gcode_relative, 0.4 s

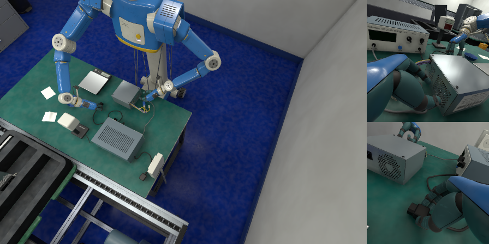R 504 -141 29, -42 2 -91, 5 100 0, 24, tips 15 26 124, 22 65 125, 4 66 125. L 313 110 64, -5 -82 -57, -100 6 1, 19, tips 15 -23 125, 15 -71 126, 6 -43 75. Base. Camera 881 613 1297, -37 -12 -92, -40 92 5

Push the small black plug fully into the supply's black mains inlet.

T1 G91 G1 X-31.2 Y1.3 Z13.6 A0.1 B1.5 C-14.6 S9.3
T2 G91 G1 X-0.1 Y-3.1 Z-0.2 A0.0 B0.0 C0.0 S19.5
